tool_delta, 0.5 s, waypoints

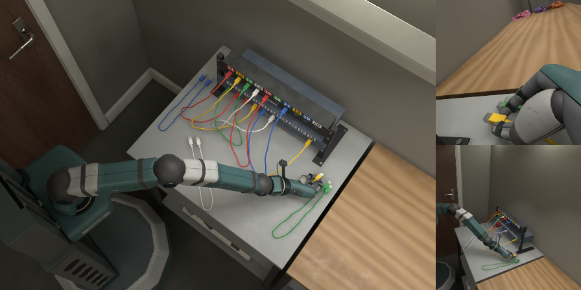R 337 1654 553, 59 53 61, 72 0 -70, 2, tips 16 34 124, 16 58 125, 7 44 65. Base. Camera 2480, -1 92 38, 100 1 0

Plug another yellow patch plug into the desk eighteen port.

R560430464499500500498t501509498i502489497m500501497 B500500500
